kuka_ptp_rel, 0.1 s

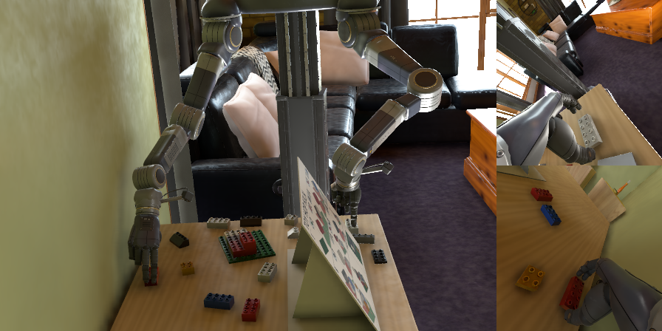R joints 21 46 -31 30 35 -36 -30, 673 -290 28, 3 -11 -99, 96 26 0, 67, tips 15 7 125, 24 90 126, 6 89 125, -10 40 65, -22 39 59. L joints 39 60 -110 69 94 -89 -137, 350 194 46, -1 -1 -100, 99 16 -1, 76, tips 15 -1 124, 24 -92 125, 7 -92 125, -10 -40 66, -22 -39 60. Torso joints 649. Base. Camera 2009 310 777, -92 -22 -32, -21 97 -8

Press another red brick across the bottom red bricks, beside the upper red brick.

R: PTP_REL {A1 -0.15, A2 0.16, A3 0.14, A4 -0.72, A5 0.42, A6 0.44, A7 -0.56}
R: GRIP(65.1)
R: SET_thumb({thumb_x 0.0, thumb_y 8.4, thumb_z 0.8})
R: SET_index({index_x 0.0, index_y -6.8, index_z 0.1})
R: SET_middle({middle_x 0.0, middle_y -8.0, middle_z 0.0})
